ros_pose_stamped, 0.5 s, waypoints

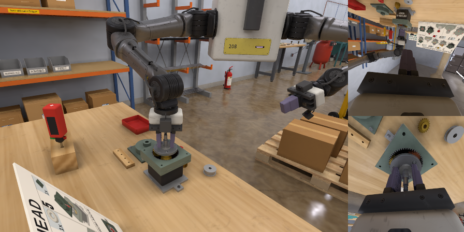R 525 -349 136, 0 0 -100, -2 100 0, 27. L 442 38 230, 23 -88 -43, 97 25 0, 0. Base. Camera 1073 -327 467, -91 0 -41, -1 100 2
right_pose: {position: {x: 0.5246, y: -0.3492, z: 0.1359}, orientation: {x: 0.011, y: -1.000, z: 0.000, w: 0.001}}
right_gripper: {position: 0.0273}
left_pose: {position: {x: 0.4420, y: 0.0384, z: 0.2299}, orientation: {x: 0.517, y: 0.668, z: -0.327, w: 0.424}}
left_gripper: {position: 0.0000}
base: {forward: 0.0000, left: 0.0000, turn_left: 0.000}

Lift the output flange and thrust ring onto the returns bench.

right_pose: {position: {x: 0.5244, y: -0.3490, z: 0.1361}, orientation: {x: 0.011, y: -1.000, z: 0.001, w: -0.002}}
right_gripper: {position: 0.0003}
left_pose: {position: {x: 0.4425, y: 0.0383, z: 0.2298}, orientation: {x: 0.516, y: 0.669, z: -0.325, w: 0.425}}
left_gripper: {position: 0.0002}
base: {forward: -0.0002, left: 0.0000, turn_left: 0.000}
